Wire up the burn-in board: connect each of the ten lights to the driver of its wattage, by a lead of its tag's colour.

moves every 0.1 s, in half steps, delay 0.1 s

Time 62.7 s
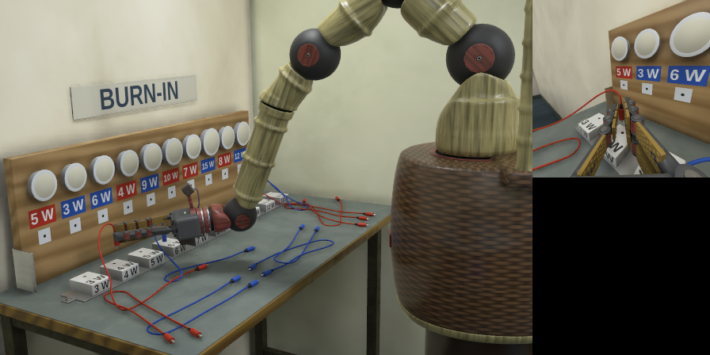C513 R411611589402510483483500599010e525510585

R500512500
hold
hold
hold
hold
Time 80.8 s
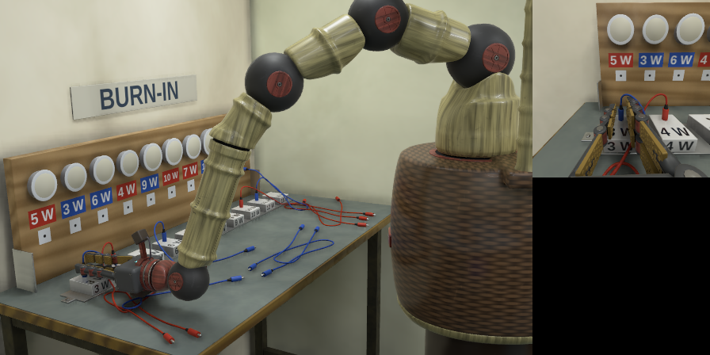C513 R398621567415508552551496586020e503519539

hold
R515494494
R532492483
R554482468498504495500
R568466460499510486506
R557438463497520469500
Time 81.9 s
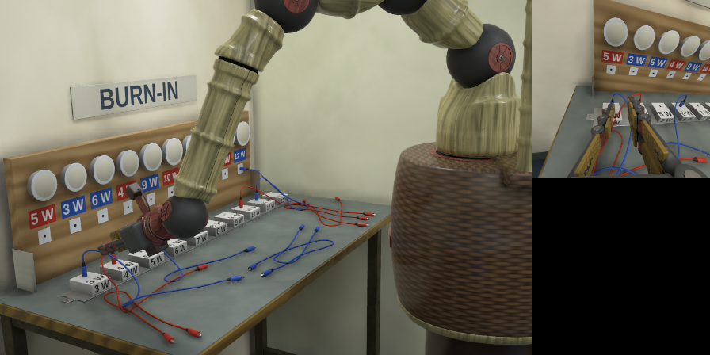C513 R418602556444551566564475573026e510474528

R569496465457518442500
R566504442450514450500
R561508422445512459500
R563512407441512466500
R570516397440510472500
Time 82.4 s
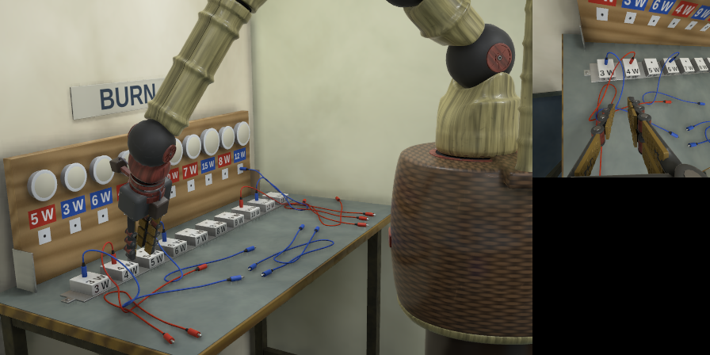C513 R433603544480587545562476574026e511460531

R575522397443510476500
R581532403446510477500
R576542416455508482500
R567550432468504487500
R551552453481502492500
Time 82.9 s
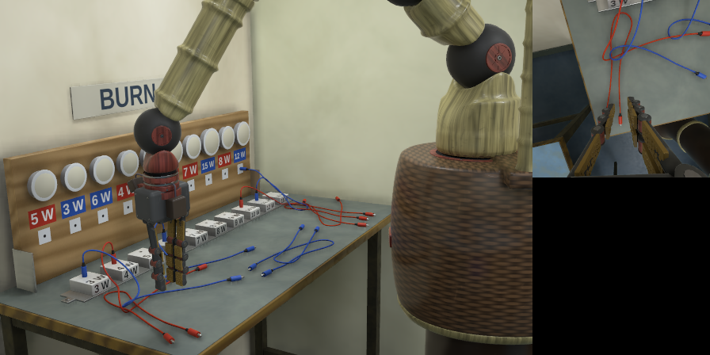C513 R453612517503600500566498575026e512457533

R531548472
R516534488
R506518497
R502504501
hold
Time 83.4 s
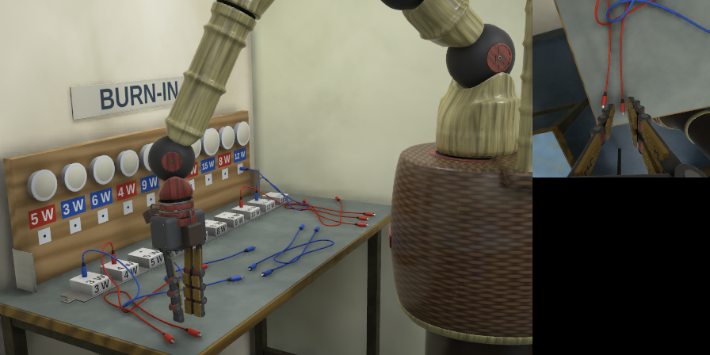C513 R459621512505600495567500574026e510463531

hold
hold
hold
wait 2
R504512505500500500493
R508526507
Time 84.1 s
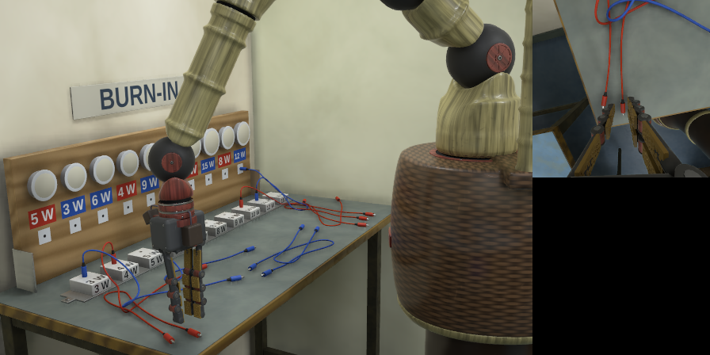C513 R458621512505600495567500574026e510463531

R508534507
R504528505
R505518503
R504508502500500500481
R502502501
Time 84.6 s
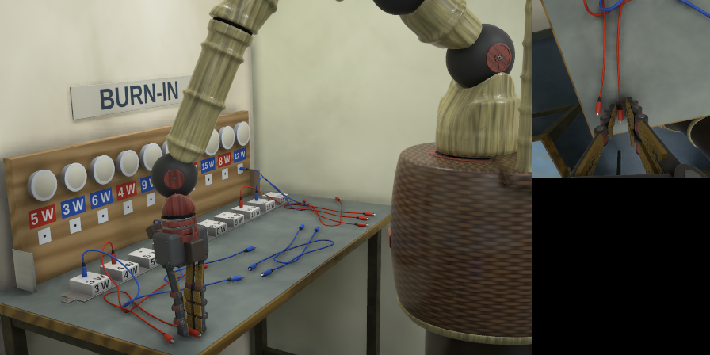C513 R459629513505600495567500574018e508468531

hold
hold
hold
hold
hold
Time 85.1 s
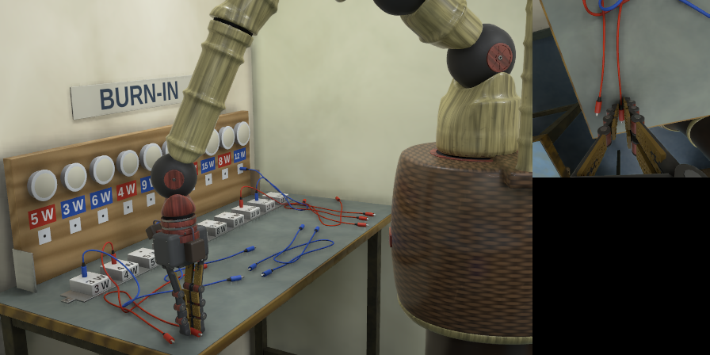C513 R459629513506600495567499574010e507469531

R502484501
R504464502
R501428507504500502500
R497400519508500502500
R483388548520500504500
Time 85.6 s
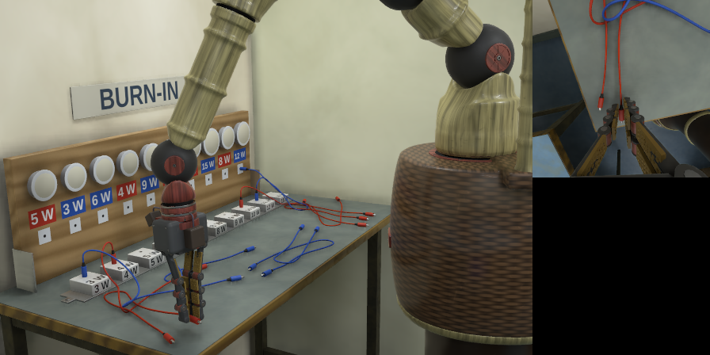C513 R459617514504600497567499574010e512459532

R469400581533500507500
R452430608543500510500
R446460623550498509500
R442484630556496510500
R442492630560496515500
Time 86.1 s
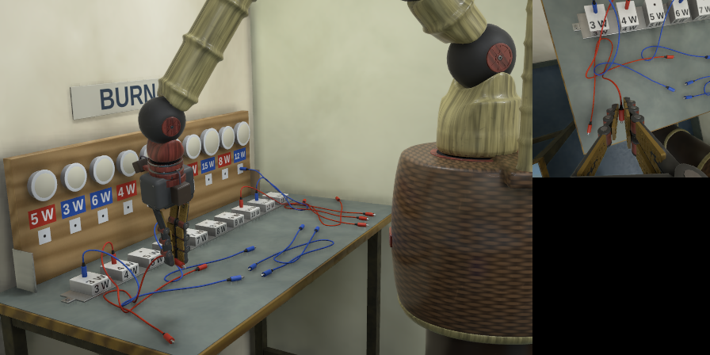C513 R449602537498596527566481572010e515452534

R449496627563494526500
R452496622564490537500
R456496610558484548500
R464498599550478555500
R471502591541474559500
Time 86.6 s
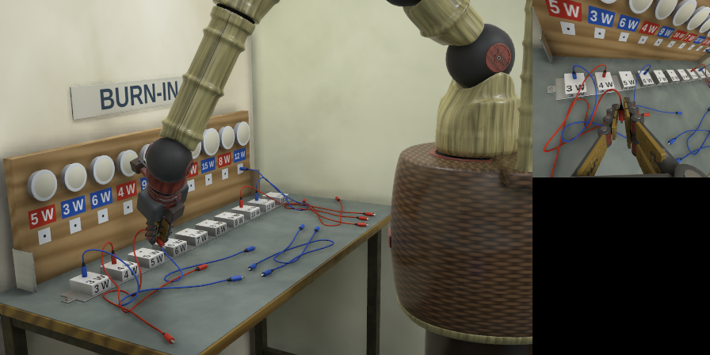C513 R436602567472567568569465563010e510464534

R474502586532470563500
R474504581522468564500
R472508585513464564500
R470512593507462563500
R471524594502466551500
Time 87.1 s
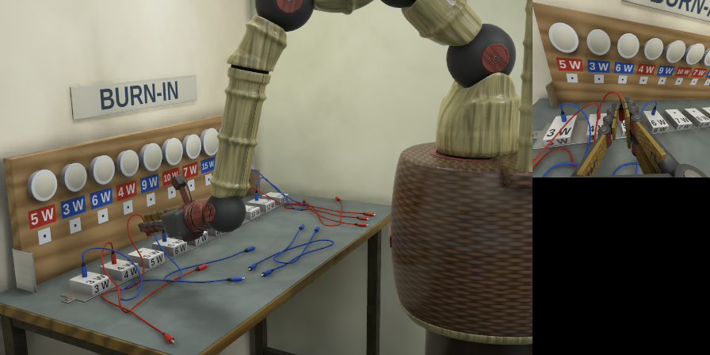C513 R427604592425521563563490577010e508488551

R473534588500476534500
R479538564499488518500
R489538537
R497528514
R500516504
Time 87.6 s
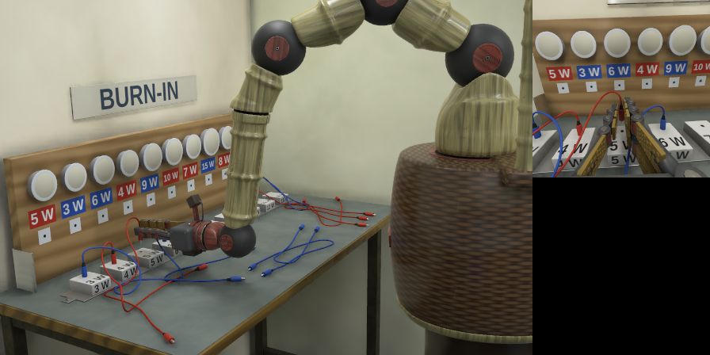C513 R422613605417508554555500584010e506504565

hold
hold
R503498504
hold
hold
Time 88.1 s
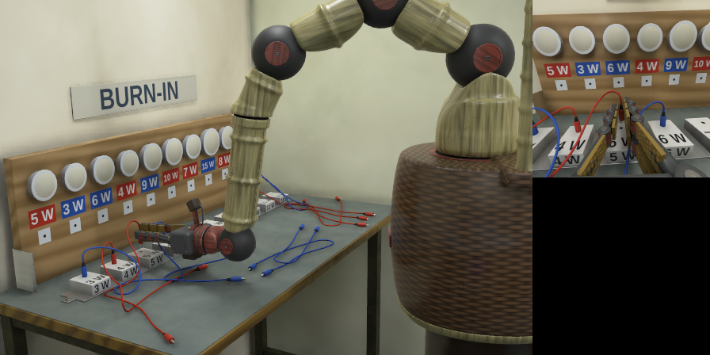C513 R422615606417509554555500584010e506507566

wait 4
R500500500501500498500
R499506497503500499500
R499510497
R501512498
R502508501500498500500
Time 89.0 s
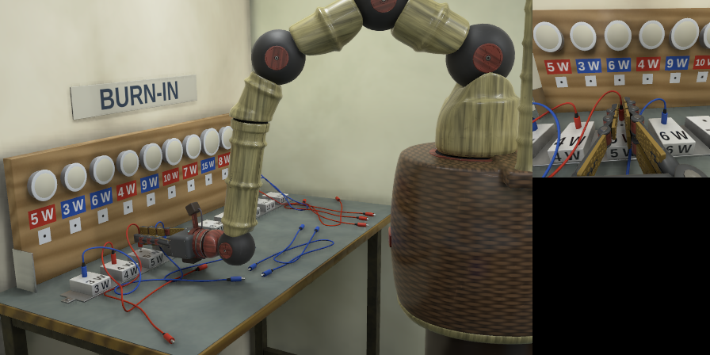C513 R421617605417508555555499584010e505509565

R504508502
R505508503
R504512500499500497500
R505518498
R507524499497500496500
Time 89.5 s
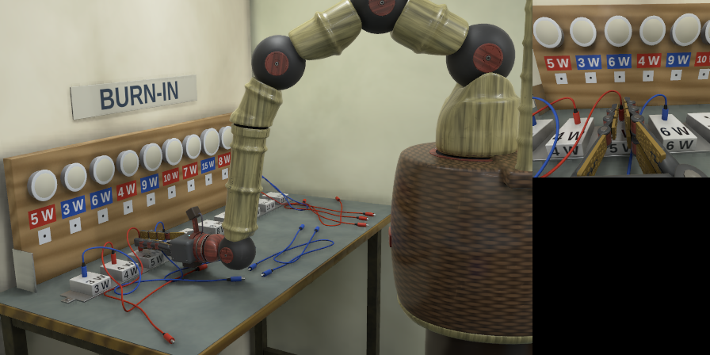C513 R421620605416508554554498584010e505512566

R510522499
R510524499495500493500
hold
hold
hold
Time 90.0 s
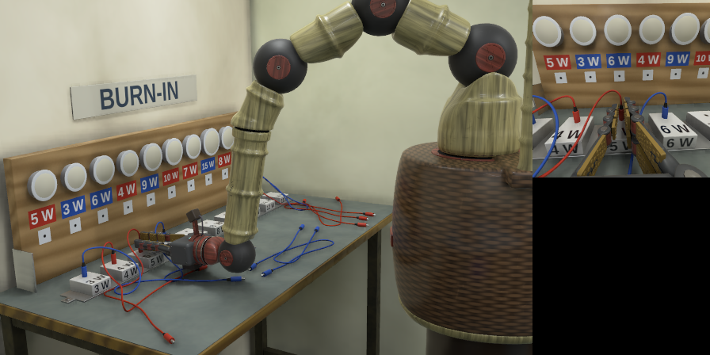C513 R421620605416507555555499584010e505514566

R507508499496500495500
R503494499497500496500
R502492501499498497500
hold
hold
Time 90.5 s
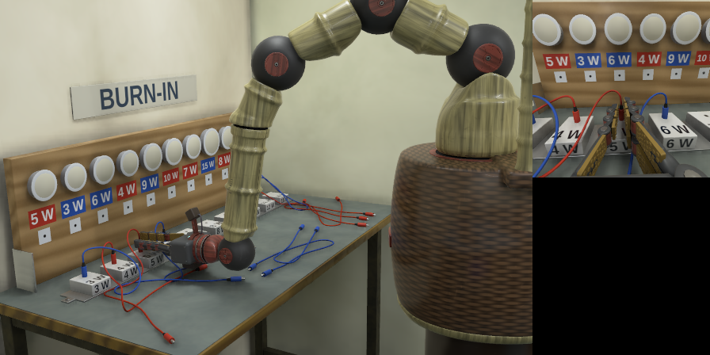C513 R421620605416509554554498584010e505512566

hold
hold
R503494499499500502510
hold
R503496499
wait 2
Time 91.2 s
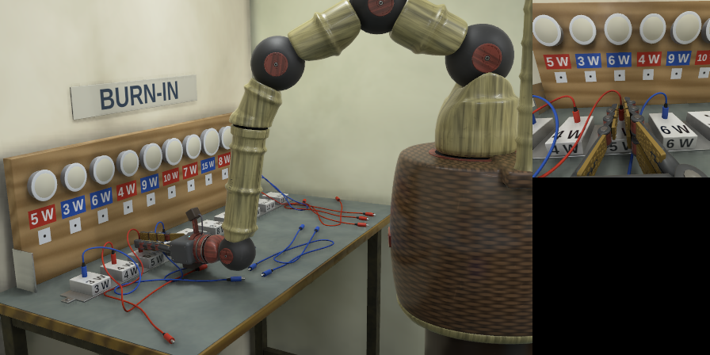C513 R421620605416509554554499584010e505512566

hold
hold
hold
hold
hold
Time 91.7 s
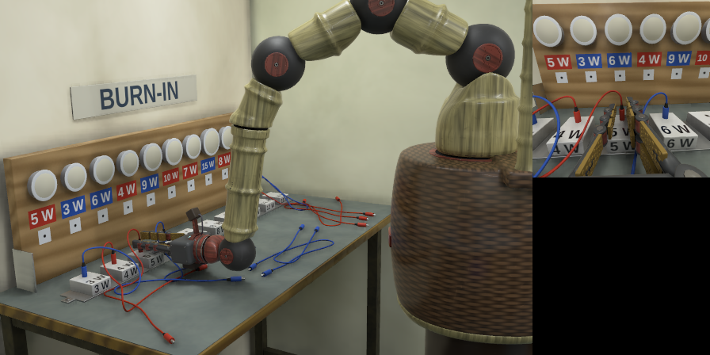C513 R421620605416509554554499584020e505512566

R515496494
R532492483500502500500
R555480466500504496500
R566462454500510488506
R558434457499520472500
R539414462498532458500
